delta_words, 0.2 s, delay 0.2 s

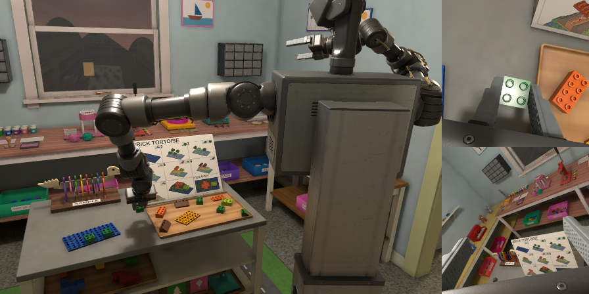R 296 43 1369, -82 16 54, 56 43 71, 110. L -319 665 1216, -22 83 52, 92 0 39, 30. Base. Camera 738, 1 31 95, 100 -2 0

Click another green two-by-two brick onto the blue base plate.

R right 0 L left 94 down 9 near 43 ccw 10 close 30 B500500500
